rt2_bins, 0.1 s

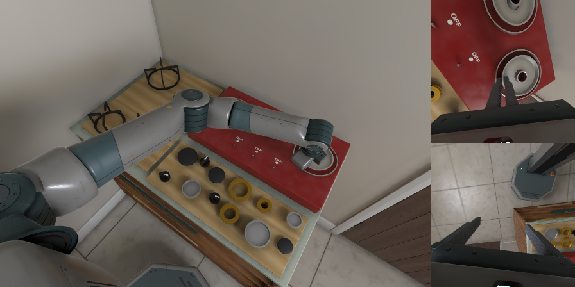R 360 -357 296, -1 0 -100, 0 100 0, 128. L 769 46 89, 31 1 -95, 95 0 31, 9. Base. Camera 256 -64 827, 36 43 -83, 77 -64 0

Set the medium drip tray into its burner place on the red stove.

0 128 128 128 128 128 128 0 128 128 128 128 128 128 217 128 128 128
